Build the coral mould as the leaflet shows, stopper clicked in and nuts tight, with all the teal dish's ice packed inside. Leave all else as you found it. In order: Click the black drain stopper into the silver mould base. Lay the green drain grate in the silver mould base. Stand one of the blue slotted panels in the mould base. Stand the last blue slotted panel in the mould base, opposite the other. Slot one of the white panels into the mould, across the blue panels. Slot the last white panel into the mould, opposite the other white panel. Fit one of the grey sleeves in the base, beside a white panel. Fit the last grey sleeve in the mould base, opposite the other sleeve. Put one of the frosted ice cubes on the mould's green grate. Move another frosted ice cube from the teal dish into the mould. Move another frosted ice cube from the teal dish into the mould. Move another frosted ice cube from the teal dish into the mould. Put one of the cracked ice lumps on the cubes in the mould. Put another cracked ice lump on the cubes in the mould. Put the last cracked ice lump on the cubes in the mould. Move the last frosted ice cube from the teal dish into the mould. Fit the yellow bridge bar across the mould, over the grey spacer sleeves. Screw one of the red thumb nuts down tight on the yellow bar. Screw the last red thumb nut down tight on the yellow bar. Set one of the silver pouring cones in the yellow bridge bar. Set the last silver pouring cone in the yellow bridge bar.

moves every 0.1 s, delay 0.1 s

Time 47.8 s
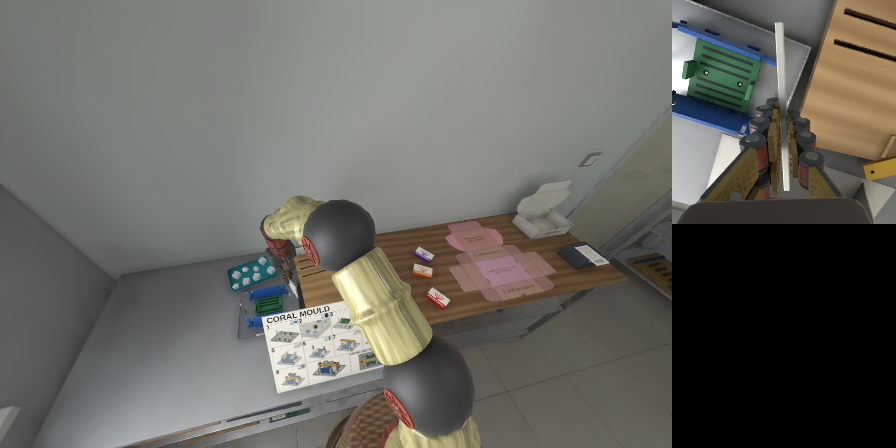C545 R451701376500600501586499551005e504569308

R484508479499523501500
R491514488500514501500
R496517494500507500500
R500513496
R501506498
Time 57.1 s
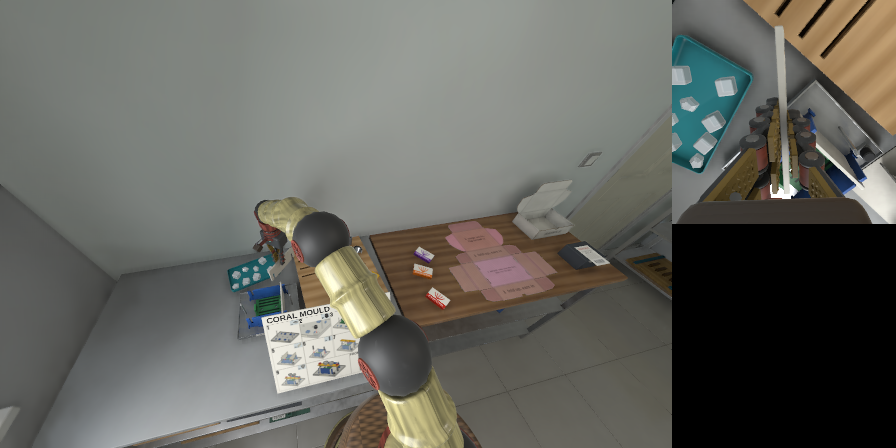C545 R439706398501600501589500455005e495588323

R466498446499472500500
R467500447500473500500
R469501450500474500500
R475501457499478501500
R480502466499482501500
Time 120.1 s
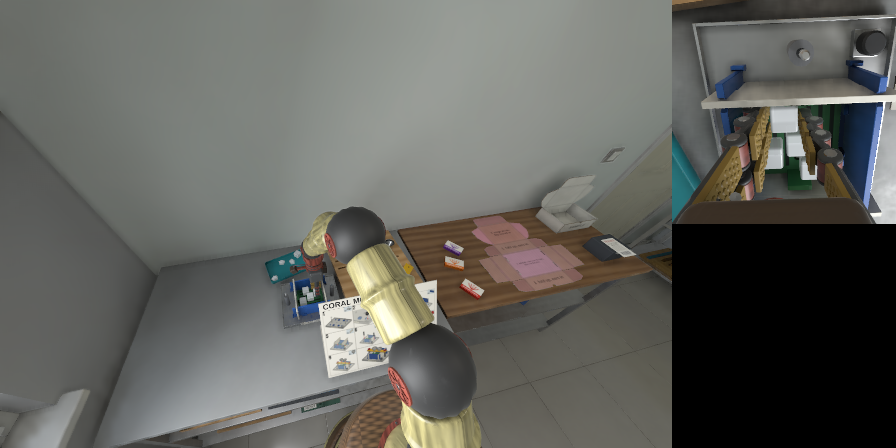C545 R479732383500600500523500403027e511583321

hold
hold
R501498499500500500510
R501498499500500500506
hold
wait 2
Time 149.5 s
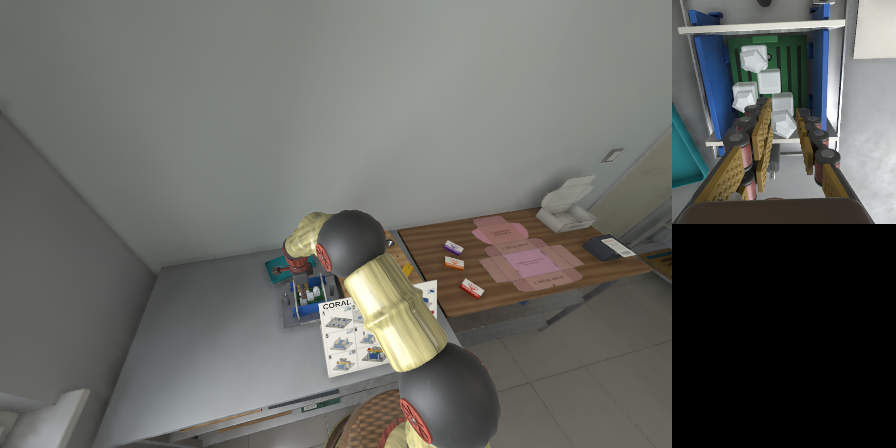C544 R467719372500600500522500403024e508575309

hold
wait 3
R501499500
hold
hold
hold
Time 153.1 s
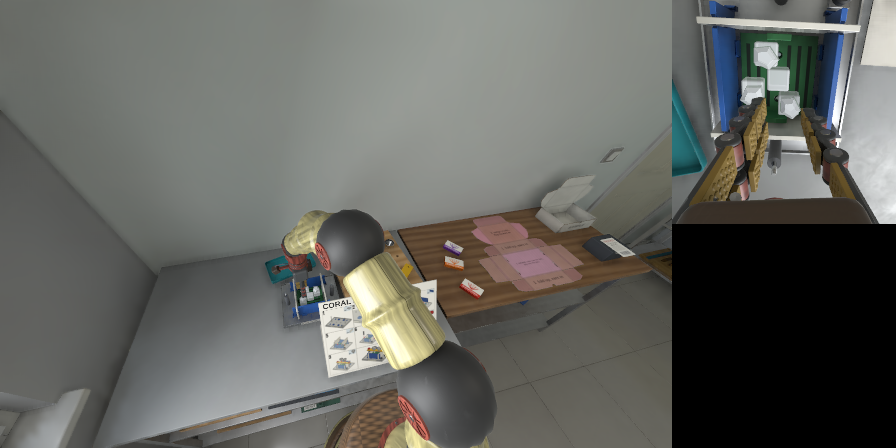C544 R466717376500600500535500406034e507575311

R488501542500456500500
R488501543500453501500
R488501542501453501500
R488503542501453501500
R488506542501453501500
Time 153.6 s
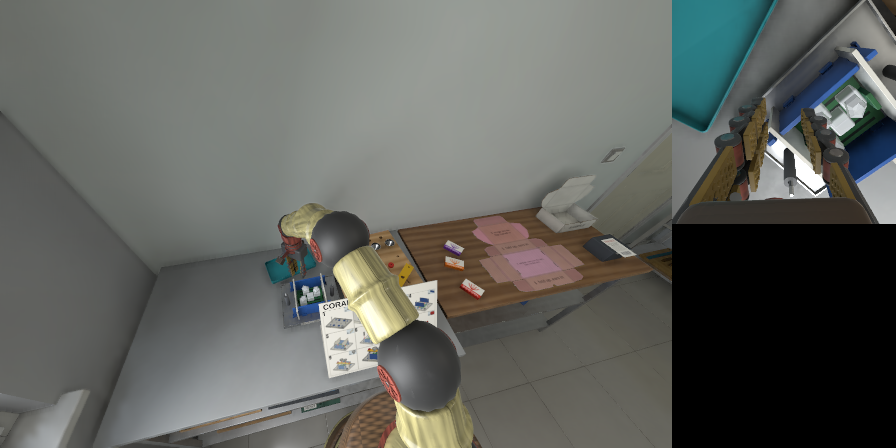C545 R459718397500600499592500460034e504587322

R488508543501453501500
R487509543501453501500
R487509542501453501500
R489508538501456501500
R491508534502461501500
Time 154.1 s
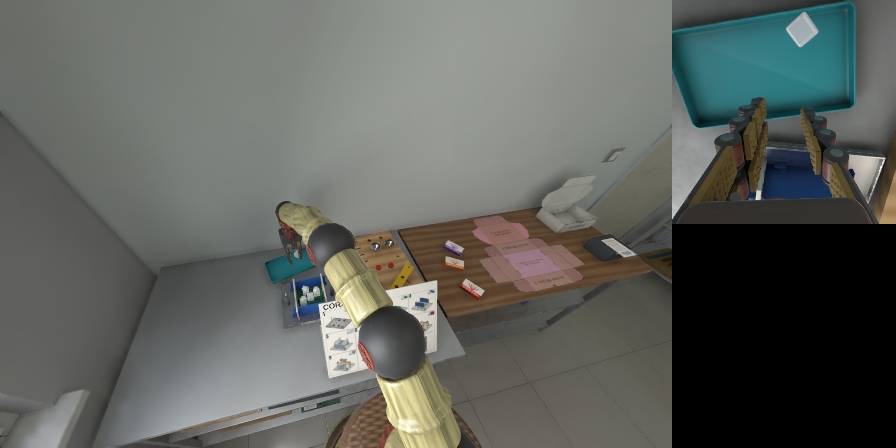C545 R452723420500600499590500544034e499610336

R493506527502469501500
R495505519501477501500
R497503511501486501500
R500502504501493500500
R501499500501497500500
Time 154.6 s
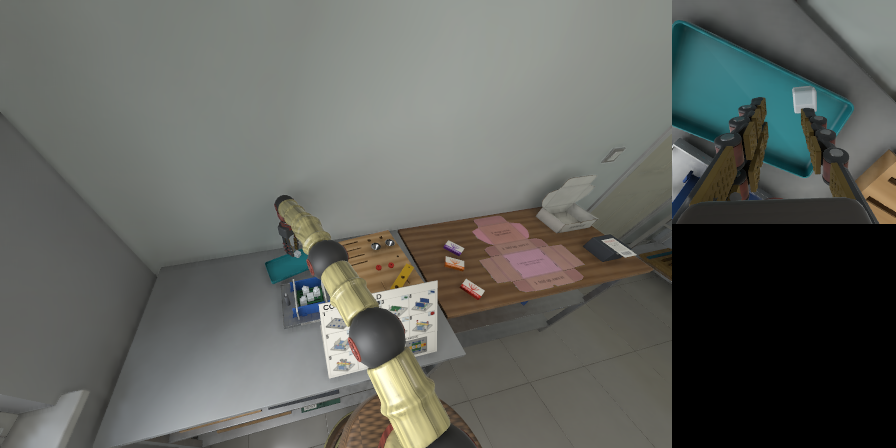C545 R448727434500600499556501583034e497632343

R501499498
hold
hold
hold
R503499496
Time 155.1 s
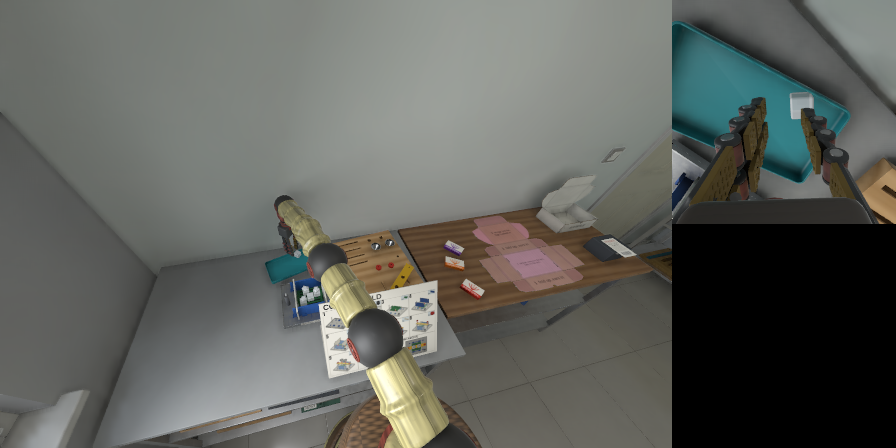C545 R447728435500600499554500584034e496635344

R503502496
R502507497
R502511497
R502513496
R502511496
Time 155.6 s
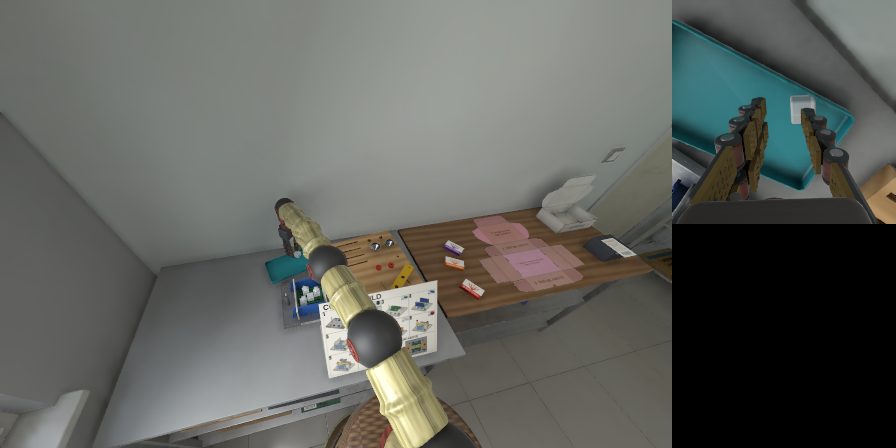C545 R448732435500600499554500584034e496637344

R502507497
R503504497
R505501496
R507501494
R510501493
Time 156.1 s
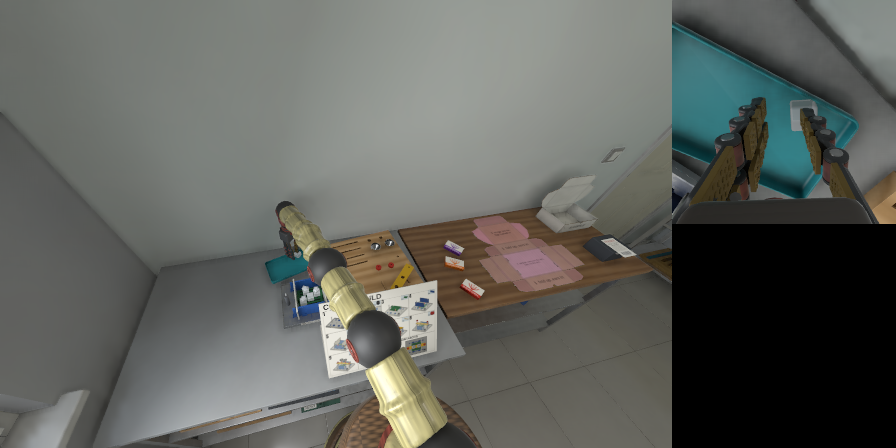C545 R448735435500600500554500584034e496640344

R511501493
R510501494
R508500495
R505498495
R503496496
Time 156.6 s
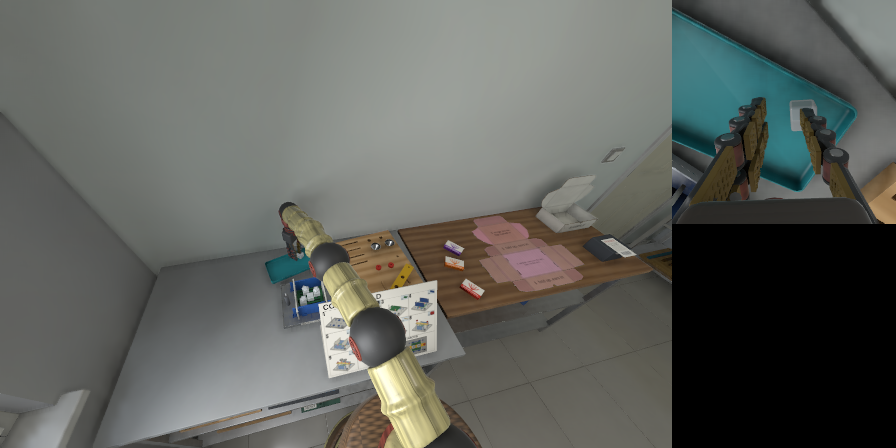C545 R451735434500600500554500584034e498634344

hold
hold
hold
hold
R503496496
hold
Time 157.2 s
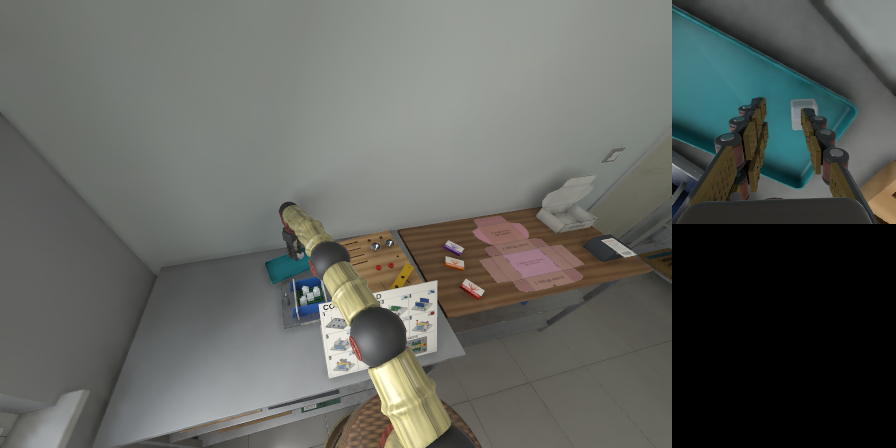C545 R451735433500600500554500584034e498633343

hold
hold
hold
R502494498
R503491499501499500503
R506491503
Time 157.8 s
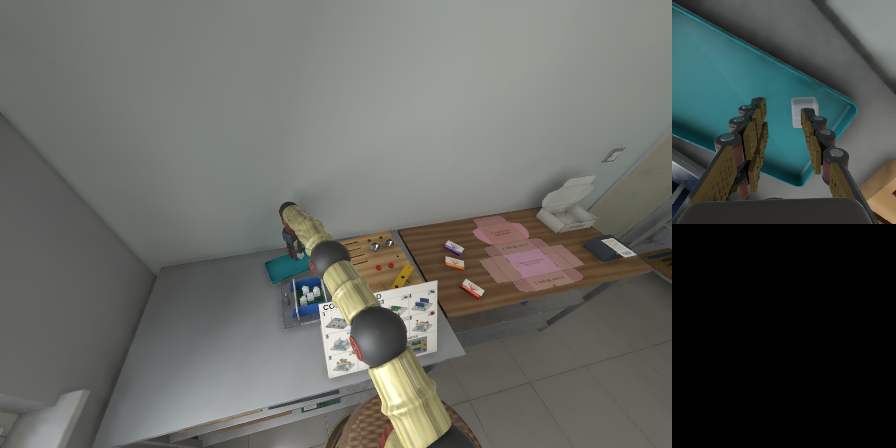C545 R452734433500600500554500584034e498631343

R509495507500498500500
R510498509
R508499507
R505498502
R503497498500499500500
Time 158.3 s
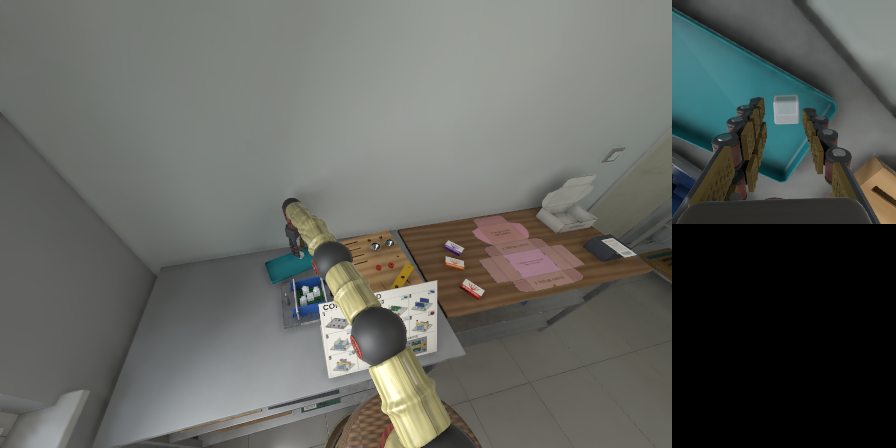C545 R455732437500600500552500586037e500635345

R502497496
hold
hold
R502500497500501501500
R502503497
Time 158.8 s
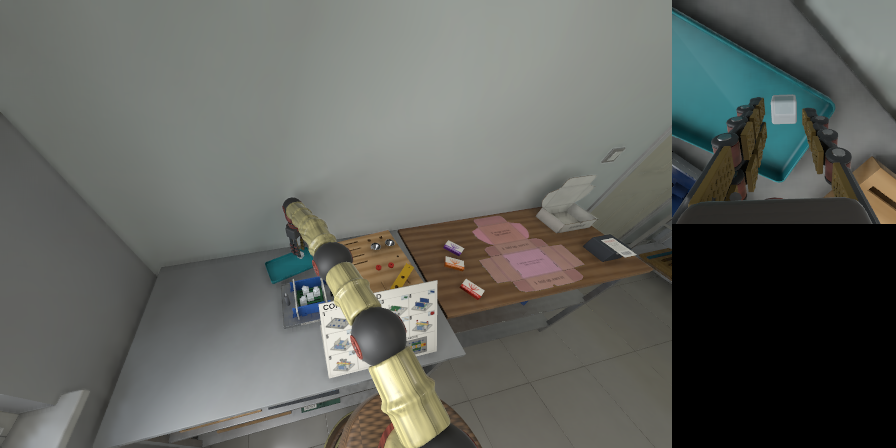C545 R455732438500600500551500586037e500636345

R502509497
R501513497501500500485
R502511496
R502505497
R502500497
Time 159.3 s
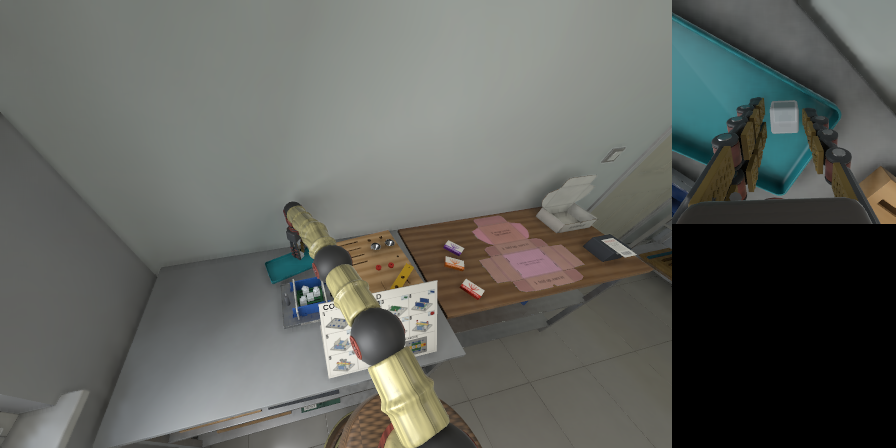C545 R455738437500600500552500586037e500639345

hold
hold
hold
hold
R502497497500500500494
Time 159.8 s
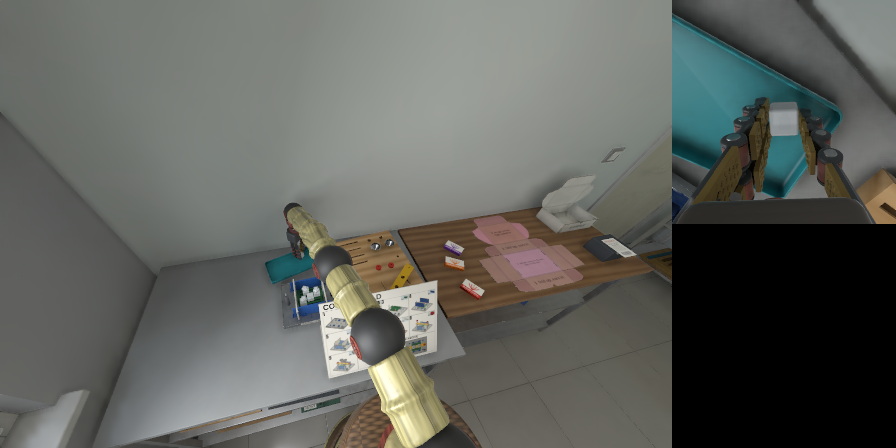C545 R455739437500600500552500586027e500639345

hold
hold
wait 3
R502498497
hold
hold
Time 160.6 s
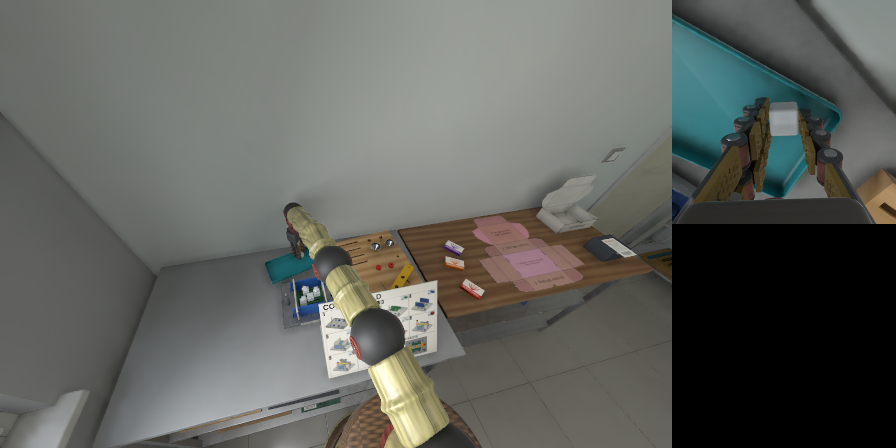C545 R455739437500600500552500586027e500640346

R502494496
R502487496
R502472497
R503459496500499500500
R505451489500492500500
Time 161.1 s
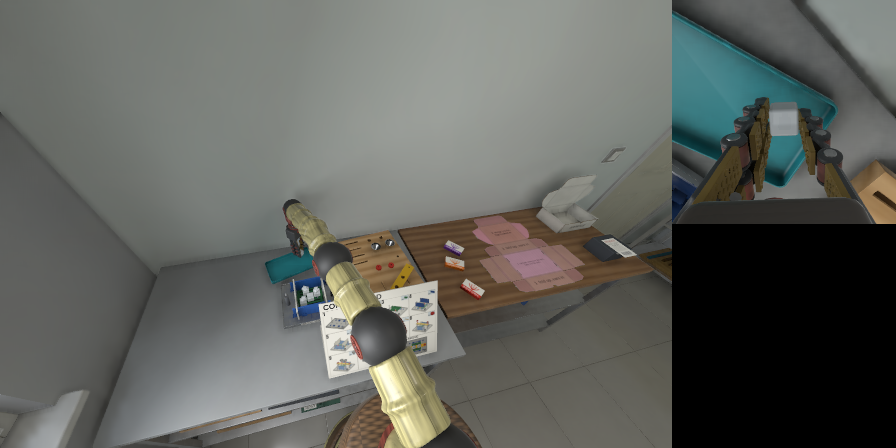C545 R455732437500600500552500586027e500635345

R508452481500483500500
R510463472500474500500
R513477466499467500500
R514488460499461500500
R516493456499456500500
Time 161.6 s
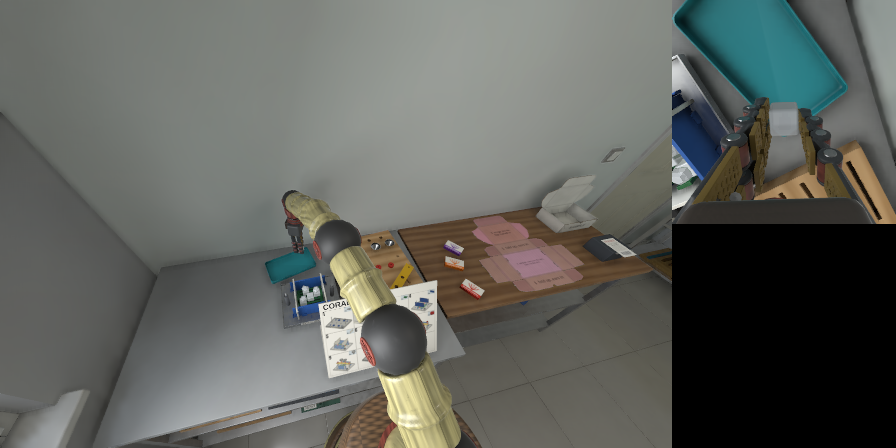C545 R459714425500600501511499599027e503607338

R517497452500453499500
R518499452500451500500
R517499452499451500500
R517500452499451500500
R517501452499451499500
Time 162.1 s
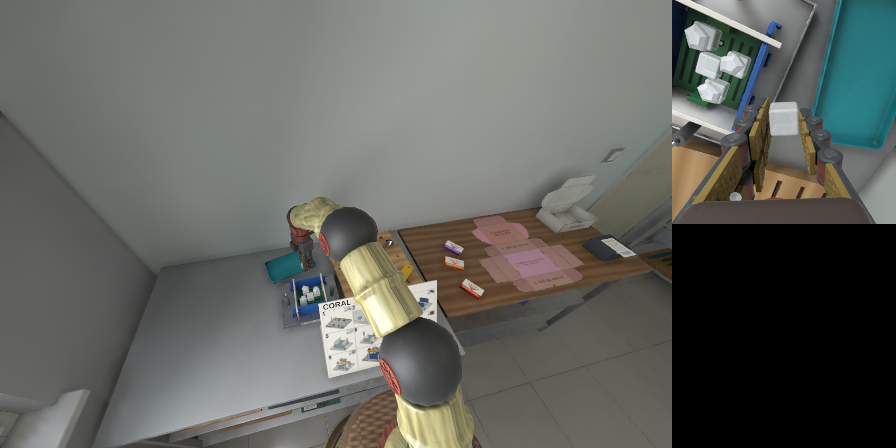C545 R467714401499600501430499572027e508586324

R517501452499451499500
R516501453499453500500
R516501455499455500500
R515501462500461500500
R511501471500470500500
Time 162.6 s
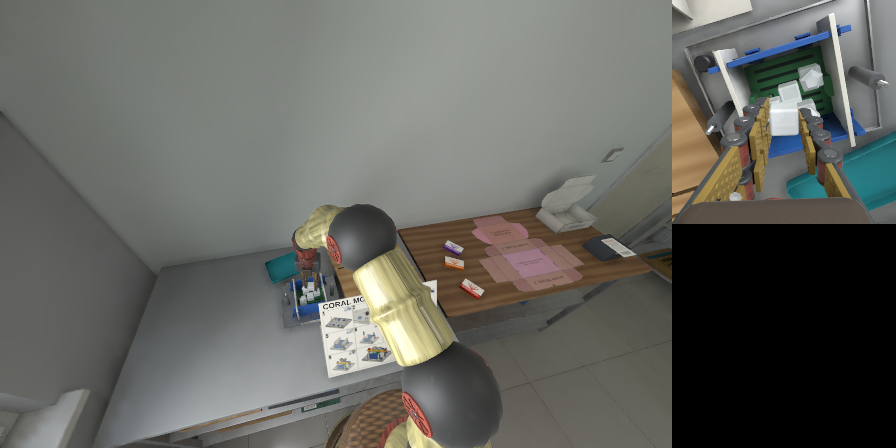C544 R475716377500600501400500493027e512573311

R507501480499480500500
R504501488499489500500
R502500495500495500500
R502498498500498500500
hold
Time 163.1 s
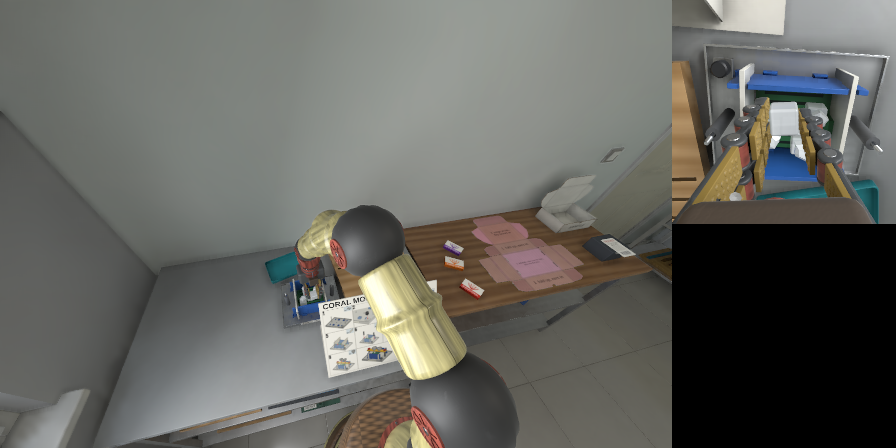C544 R478717370500600500406500467027e514570307

hold
Re494499510
hold
R501499499
hold
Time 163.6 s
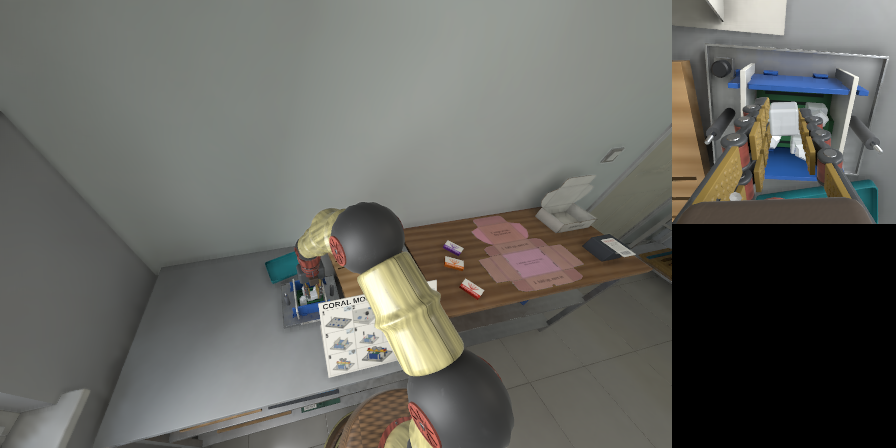C544 R478717370500600500406500467027e513569307

R501501499
R501504500
R501510500
R501516499
R501521499
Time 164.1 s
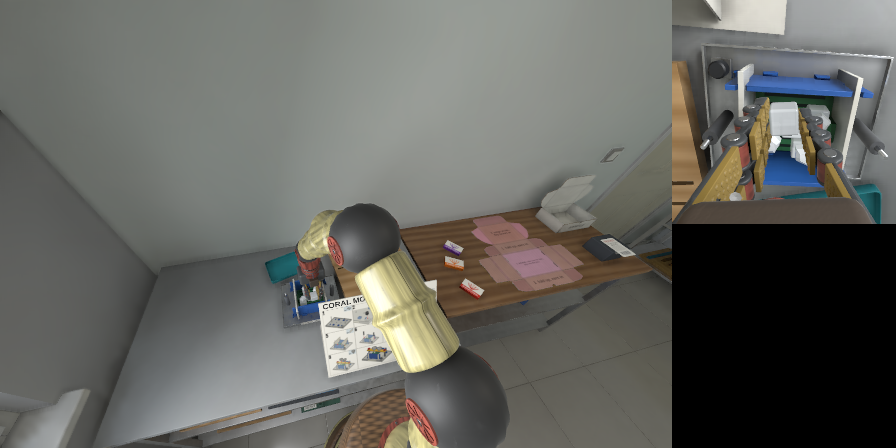C544 R478720370500600500406500467027e513571309

R501524499
R501522499
R501518499
R501513499
R501508499
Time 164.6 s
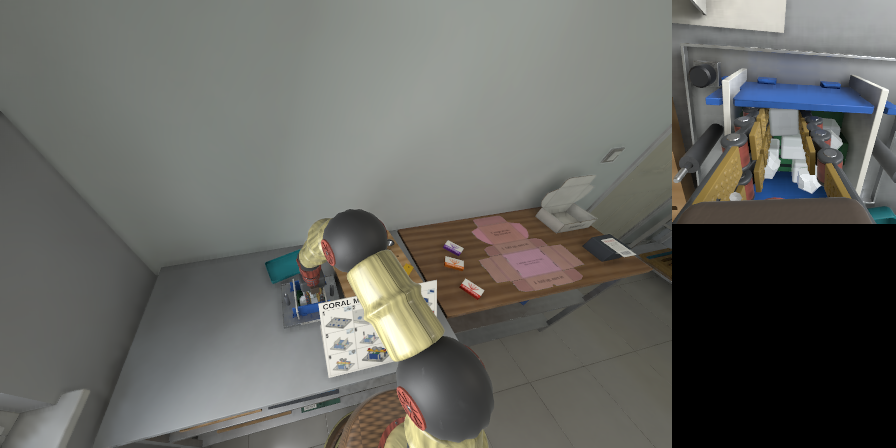C545 R478732370500600500406500467027e510578314

R501504499
hold
hold
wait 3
R501498501
Re496503508
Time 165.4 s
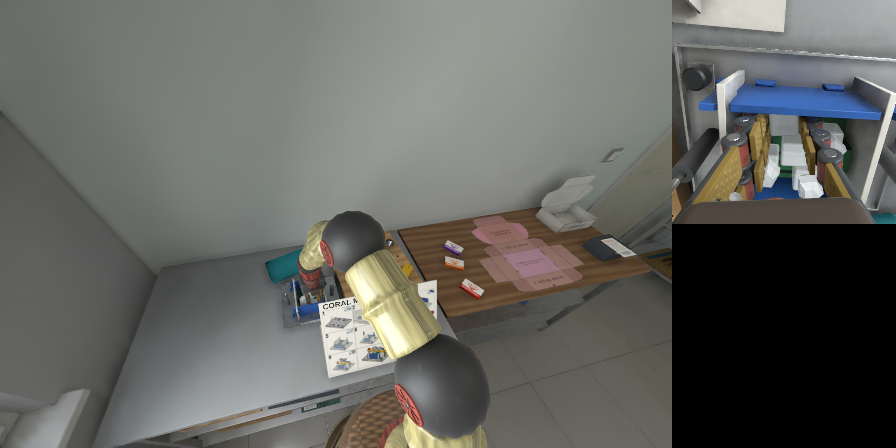C544 R478735370500600500406500467027e509580315

hold
R501499499
hold
R501498499500500500510
R501497499500500500506
hold
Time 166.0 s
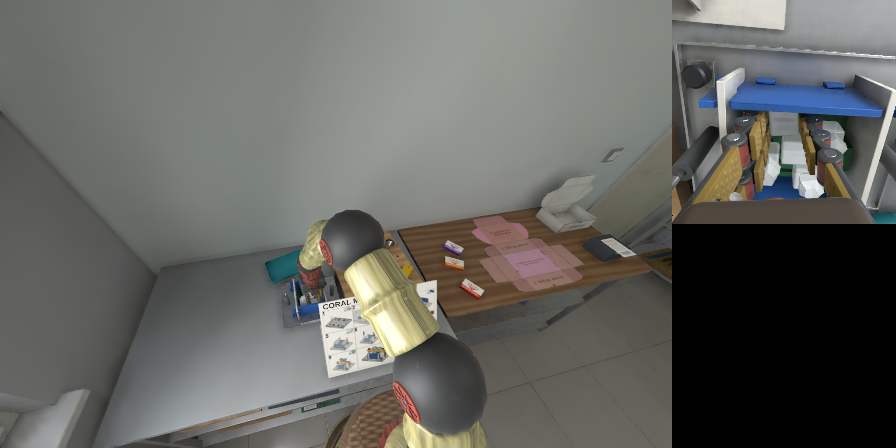C545 R478735370500600500406500467027e509580316

hold
hold
hold
hold
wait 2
R501494499
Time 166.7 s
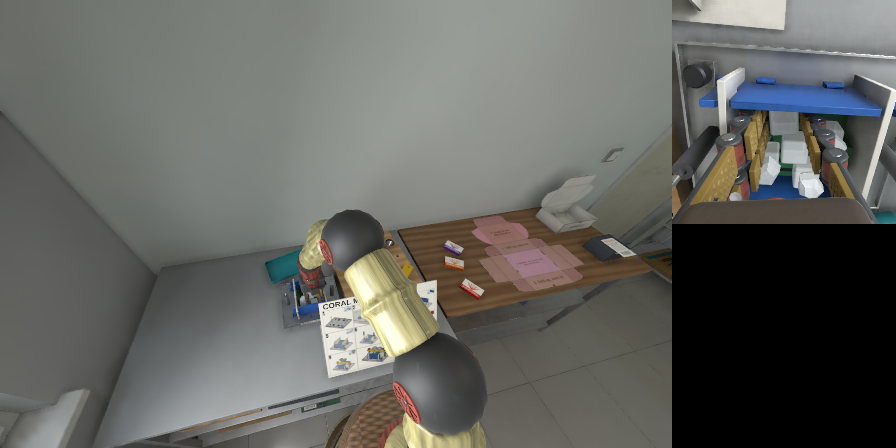C544 R478734371500600500406500467033e509580316

R501488499
R501475499
R501463499
R501455499
R503457499500500500523
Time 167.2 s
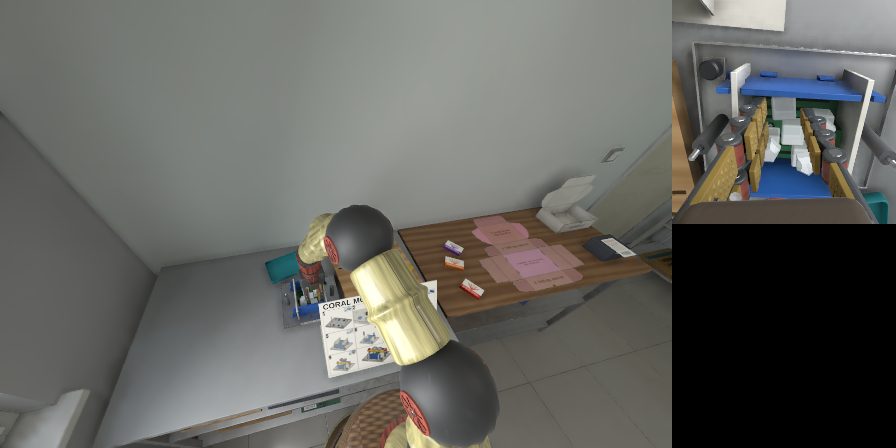C545 R478723370500600500406500467033e511574311

R509468501499502500500
R518481504499505500500
R534493508499510500500
R548497512500514500500
R558500513500517500500
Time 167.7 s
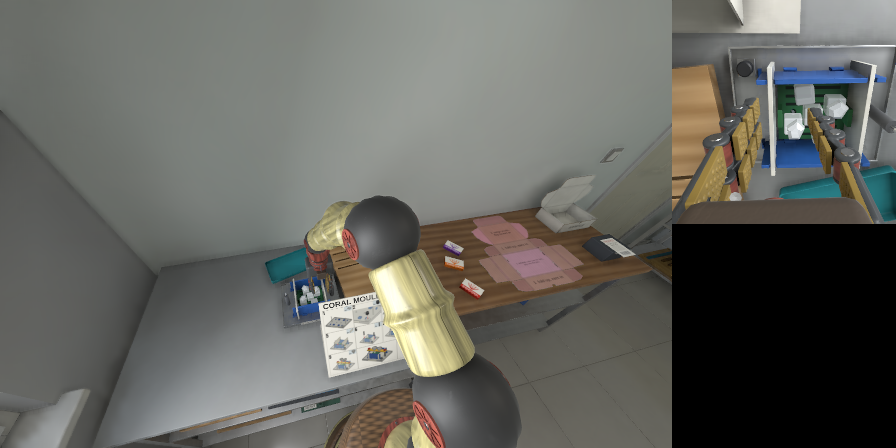C544 R491711374499600500402499480056e521565307

R563501513500519499500
R564504514500520499500
R564506515500519499500
R564509515501519499500
R565512515501520499500
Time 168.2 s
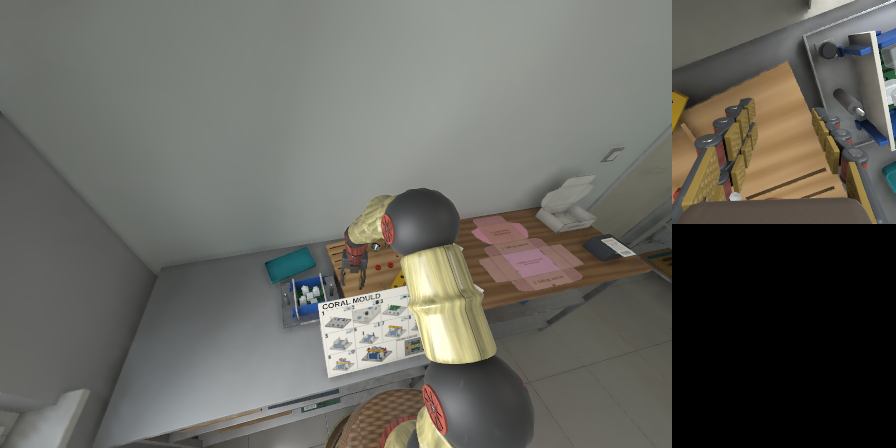C544 R520714381499600499401499511056e533566312

R565514515500520499500
R564515515500519499500
R562515515501518499500
R559515514501518499500
R550514512501515499500
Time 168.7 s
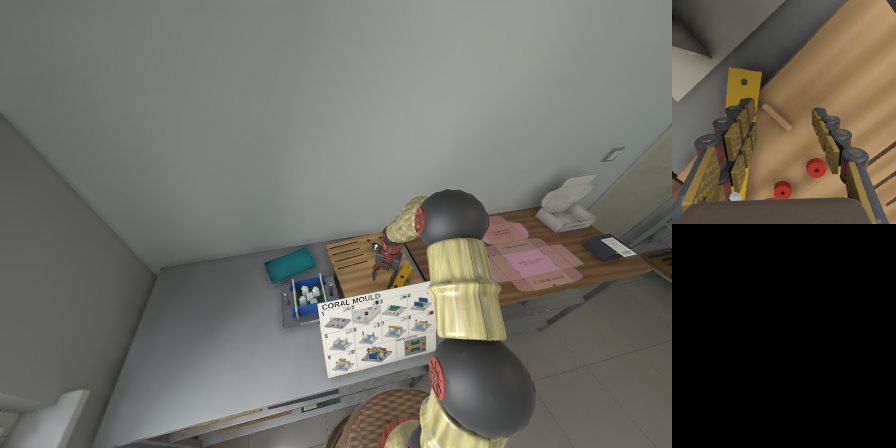C545 R553722389499600499411499545056e549572319

R540513509500512499500
R528511507500509498500
R518509504501506498500
R509505501501503499500
R504502500
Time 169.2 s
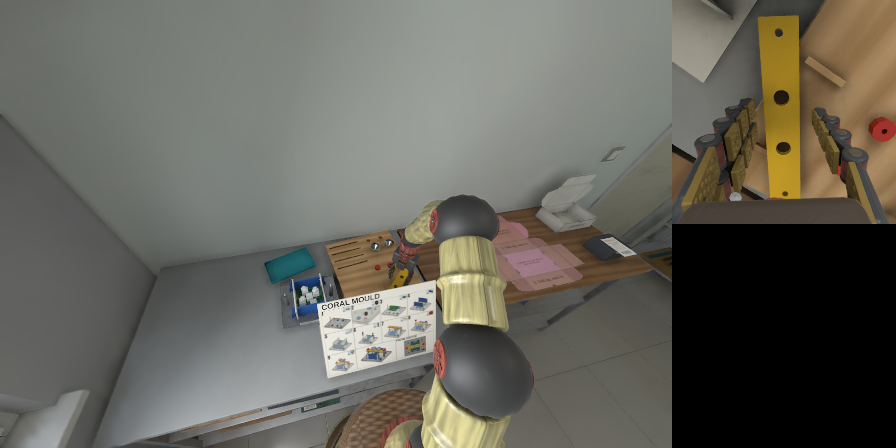C545 R570729393499600500420500560056e559580325

R501501500
hold
hold
hold
hold
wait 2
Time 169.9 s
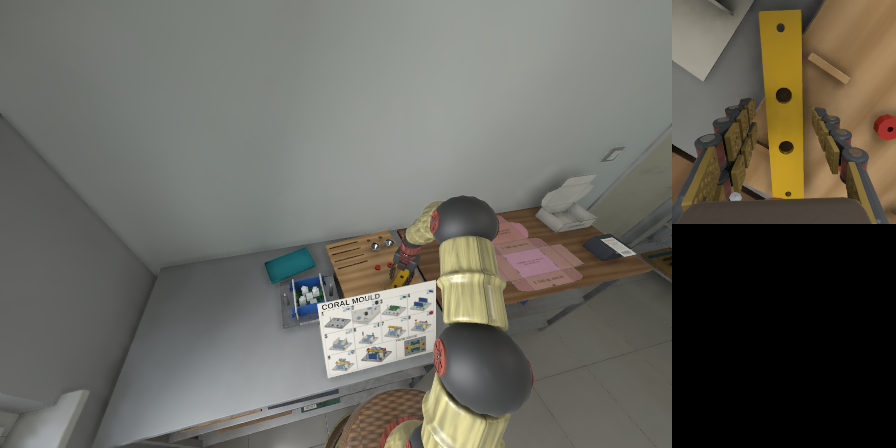C545 R571730394500600500420500561056e560581326

R499499498
hold
R499498499
hold
hold
R501501500
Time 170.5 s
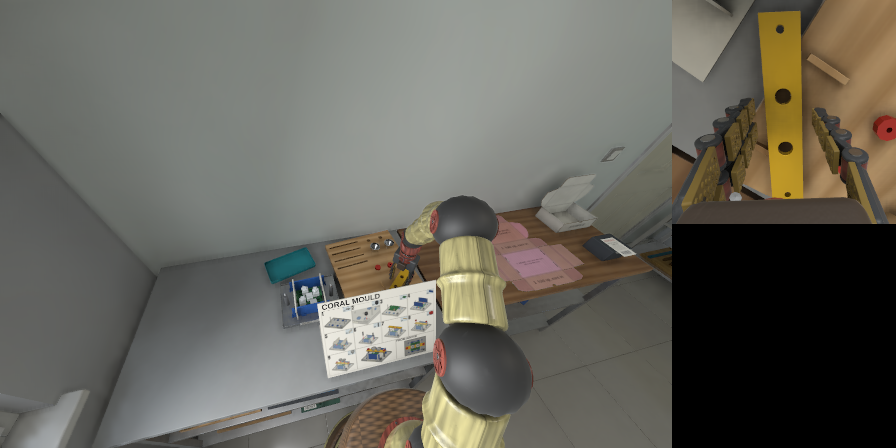C545 R571730394500600500420500561056e560580326

R501504501
R501508501
R500511500500500500472
R500509499
R500505498
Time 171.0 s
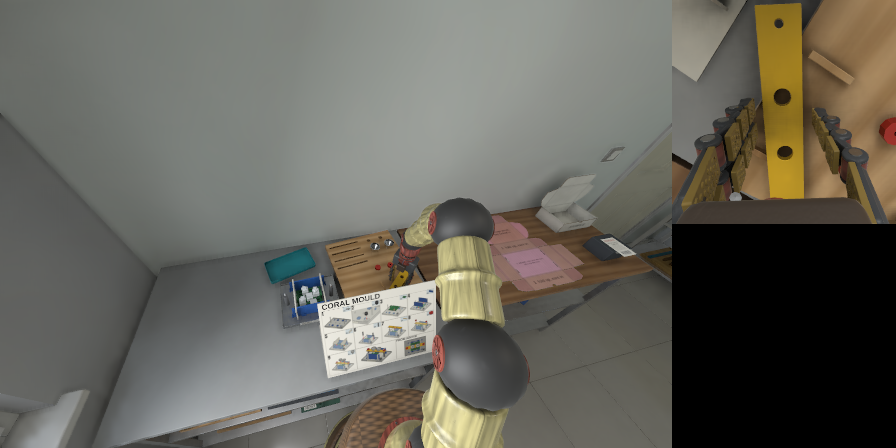C545 R571735394500600499420500561056e560583328

R500501499
hold
hold
hold
hold
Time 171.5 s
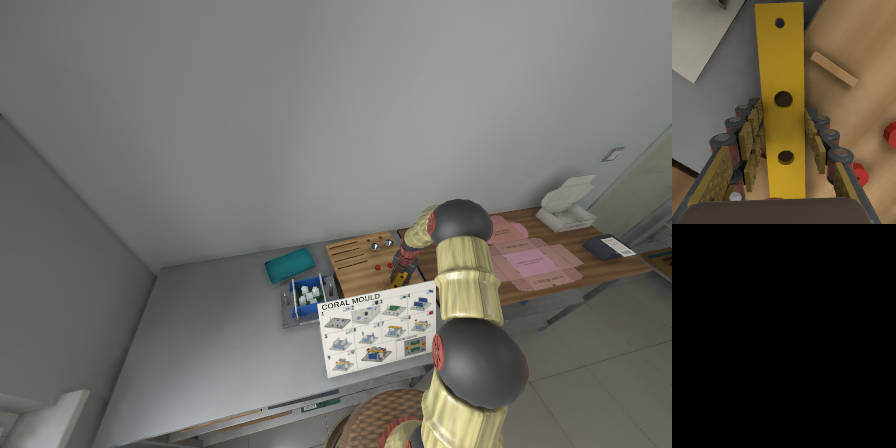C545 R571736394500600500420500561040e560585329

hold
R499493499
R498487498
R491473497500502500500
R481460495500504500500
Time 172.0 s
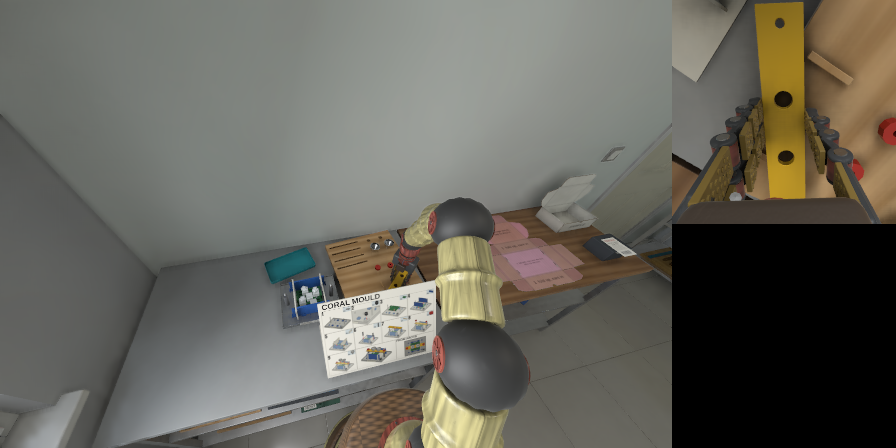C545 R570733394500600500421500561039e560583327

R464452494500507500500
R448454490499509501500
R437467488499511501500
R433480488499513502500
R432492488499513502500
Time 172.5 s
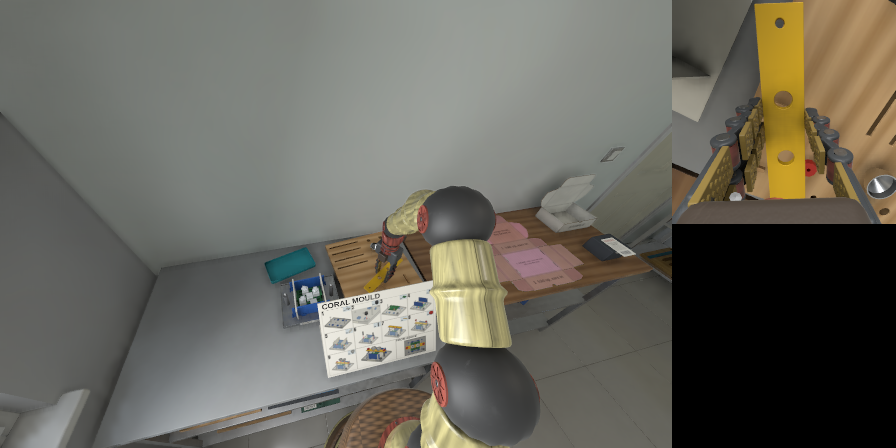C544 R547712390499600500431500573039e549569317

R432496489499513502500
R432499488499513502500
R432498488500514502500
R432498487500514502500
R433498488499513502500
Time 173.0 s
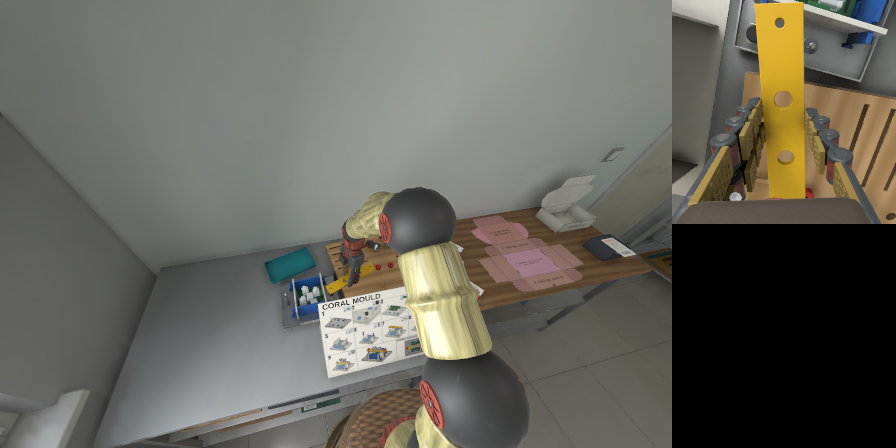C545 R510711384498600500452499588039e532567312

R435499488499512502500
R437500489499512502500
R445502490499511502500
R455503492499509502500
R468506493500507502500
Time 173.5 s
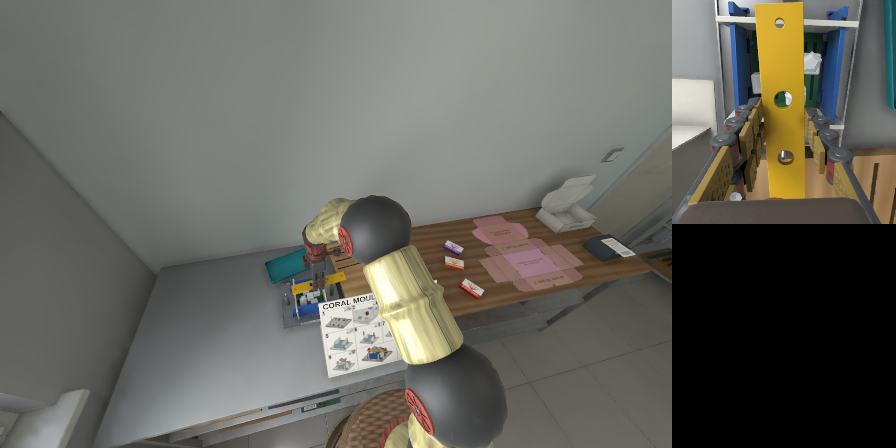C544 R479712379496600499471500596039e517569311

R479506496500505502500
R489506496
R495504498500501501500
hold
R500500499
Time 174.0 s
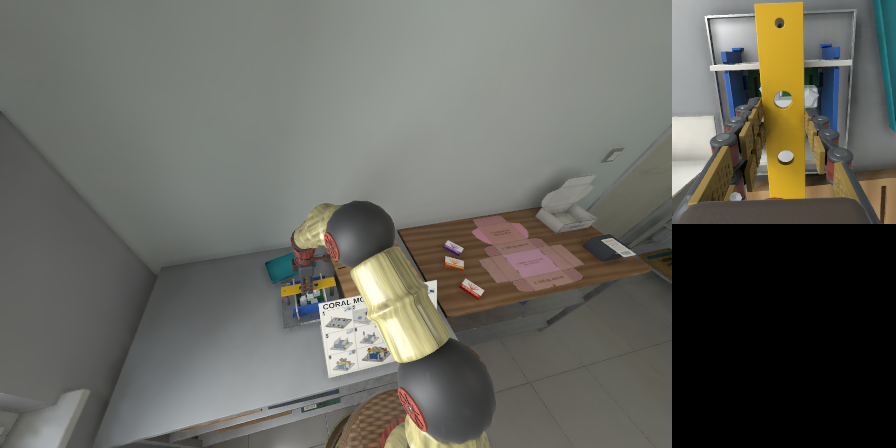C545 R470715377494600499477500597039e511572312

hold
hold
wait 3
R502498499
R503498499
hold
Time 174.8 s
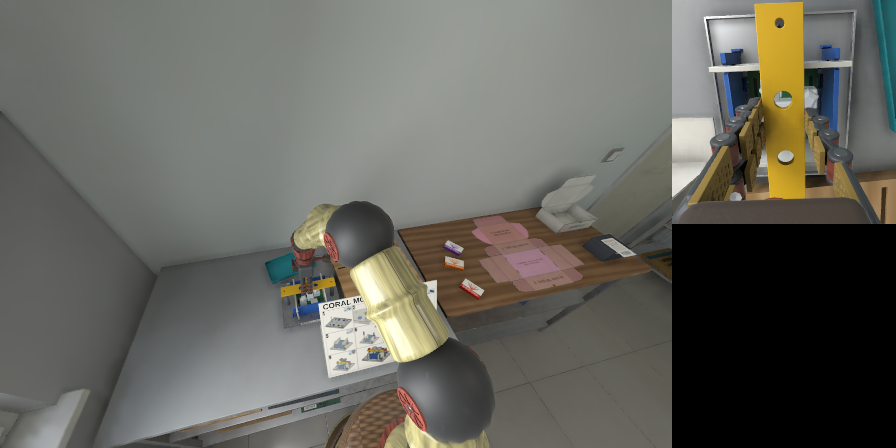C545 R470716377494600499477500597039e511572312

hold
hold
R501499499
R501501499
R501503498
R501503498
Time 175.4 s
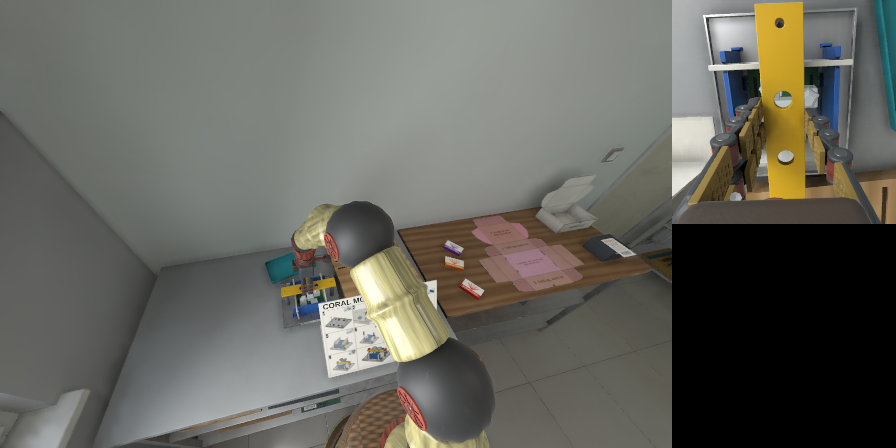C545 R470716377494600499477500597039e511573312

R501503499
R502504499
R502504499
R501503499
R501503499
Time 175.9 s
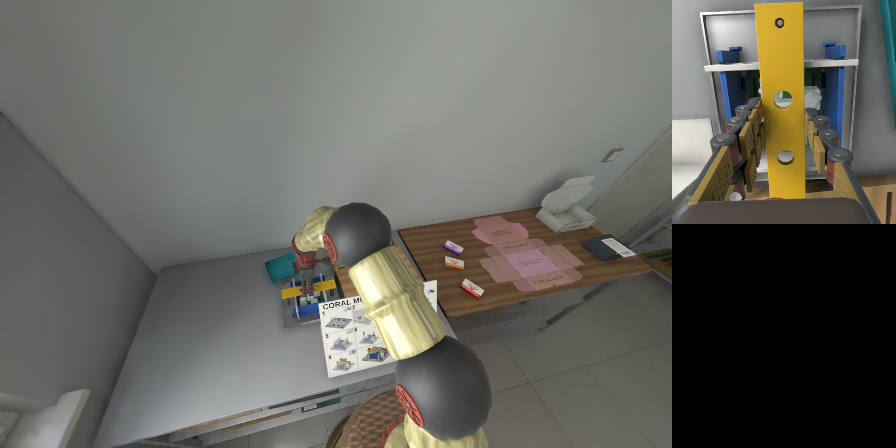C545 R470720377494600499477500597039e511574313

R501503499
R501503499
R501503499
R501502499
R501500499
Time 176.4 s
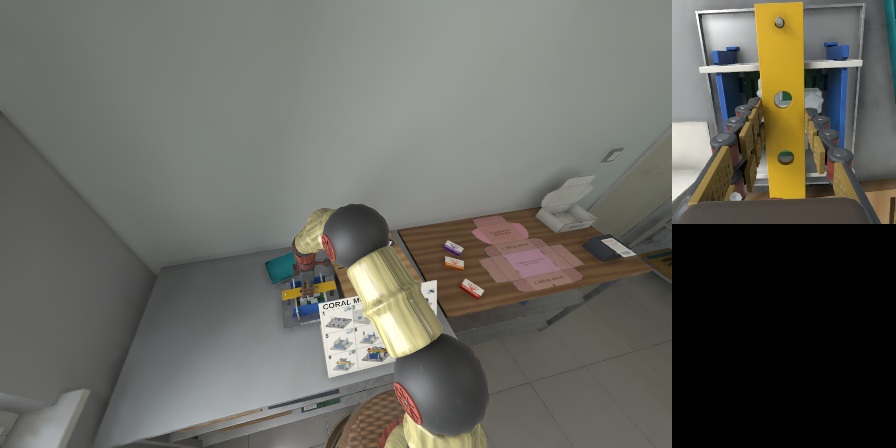C545 R470722377494600499477500597039e510576314

hold
hold
hold
R501498499500500500511
hold
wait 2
